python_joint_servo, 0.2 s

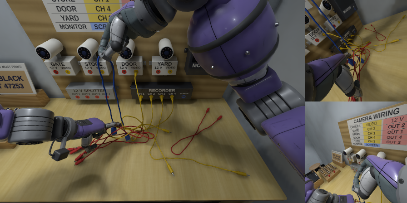R joints 100 14 -42 110 66 -86 73, 460 117 391, -23 63 -74, 94 34 0, 0, tips 18 38 107, 19 51 109, 7 45 62, -10 43 56. L joints -34 116 33 131 46 -30 53, 419 190 87, -2 2 -100, -81 58 3, 50, tips 17 -27 106, 27 -141 99, 6 -43 74, -10 -40 66. Torso joints 409. Base. Head 0 43. Camera 177 0 515, 74 0 -68, 0 -100 0
right.servo_j([1.753, 0.245, -0.726, 1.919, 1.154, -1.500, 1.278])
right.gripper.move(0.000)
right.move_thumb(0.018, 0.038, 0.107)
right.move_index(0.019, 0.051, 0.109)
right.move_middle(0.007, 0.045, 0.062)
right.move_ring(-0.010, 0.043, 0.056)
left.servo_j([-0.591, 2.030, 0.572, 2.278, 0.797, -0.531, 0.917])
left.gripper.move(0.050)
left.move_thumb(0.017, -0.027, 0.106)
left.move_index(0.027, -0.141, 0.099)
left.move_middle(0.006, -0.043, 0.074)
left.move_ring(-0.010, -0.040, 0.066)
torso.move(0.409)
base.move(0.000, 0.000, 0.000)
head.move(-0.001, 0.742)

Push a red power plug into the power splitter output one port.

right.move_thumb(0.019, 0.051, 0.099)
right.move_index(0.022, 0.040, 0.100)
right.move_ring(-0.010, 0.043, 0.055)
left.servo_j([-0.663, 2.029, 0.595, 2.254, 0.724, -0.519, 0.953])
left.gripper.move(0.051)
left.move_thumb(0.017, -0.027, 0.107)
left.move_index(0.027, -0.142, 0.098)
left.move_middle(0.006, -0.044, 0.074)
left.move_ring(-0.010, -0.040, 0.065)
